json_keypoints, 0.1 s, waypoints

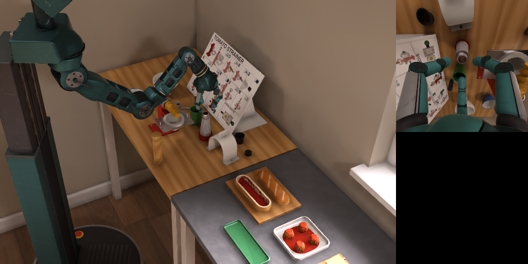R 546 243 1032, 1 0 -100, -100 2 -1, 49, tips 0 -33 152, 29 17 152, -29 17 152. Base. Camera 564 -1535 2335, -2 77 -63, 100 3 0
{"arm": {"points": [545.5, 242.6, 1151.9, 581.0, 241.9, 1032.1, 511.6, 243.2, 1031.7], "thumb": [0.0, -32.9, 152.2], "index": [28.7, 16.6, 152.3], "middle": [-28.6, 16.5, 152.1]}, "base": [0.0, 0.0, 0.000]}

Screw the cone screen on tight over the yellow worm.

{"arm": {"points": [545.7, 237.7, 1131.9, 580.9, 236.9, 1012.1, 512.0, 238.1, 1011.7], "thumb": [0.0, -33.0, 152.2], "index": [28.7, 16.8, 152.3], "middle": [-28.6, 16.8, 152.0]}, "base": [0.0, 0.0, 0.001]}
